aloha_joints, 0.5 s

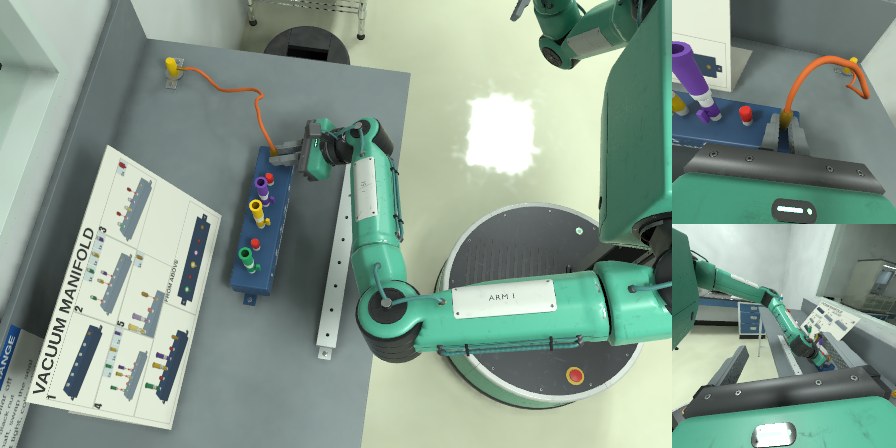R joints 8 24 33 139 -66 88 -44, 371 -247 334, 28 96 -7, 91 -24 33, 110. L joints 76 14 -102 91 13 -74 -81, 715 -15 68, 87 1 -50, 1 -100 0, 14. Torso joints 619. Base. Camera 505 548 1217, 6 -36 -93, -99 -16 0
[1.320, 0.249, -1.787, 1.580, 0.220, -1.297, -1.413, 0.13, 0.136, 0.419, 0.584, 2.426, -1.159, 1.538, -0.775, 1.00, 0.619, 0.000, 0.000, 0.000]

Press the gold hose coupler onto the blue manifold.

[1.316, 0.250, -1.787, 1.577, 0.221, -1.293, -1.415, 0.27, 0.133, 0.417, 0.584, 2.427, -1.160, 1.539, -0.778, 1.00, 0.620, 0.000, 0.000, 0.000]
